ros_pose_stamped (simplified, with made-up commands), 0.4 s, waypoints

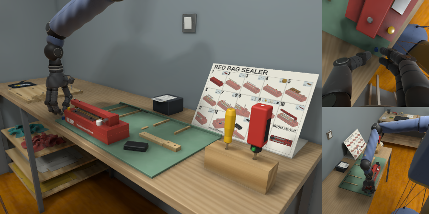R 480 223 57, 0 1 -100, -82 -58 0, 20, tips 0 -22 177, 15 20 178, -15 21 178. Camera 260 -917 406, 54 79 -30, 82 -57 0
pose: {position: {x: 0.4804, y: 0.2235, z: 0.0568}, orientation: {x: -0.888, y: 0.459, z: 0.002, w: 0.002}}
gripper: {position: 0.0205}
thumb: {thumb_x: 0.0000, thumb_y: -0.0225, thumb_z: 0.1769}
index: {index_x: 0.0152, index_y: 0.0203, index_z: 0.1784}
middle: {middle_x: -0.0152, middle_y: 0.0207, middle_z: 0.1777}

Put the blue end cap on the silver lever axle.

pose: {position: {x: 0.4770, y: 0.2233, z: 0.0273}, orientation: {x: -0.886, y: 0.463, z: 0.003, w: 0.003}}
thumb: {thumb_x: 0.0000, thumb_y: -0.0225, thumb_z: 0.1768}
index: {index_x: 0.0152, index_y: 0.0201, index_z: 0.1785}
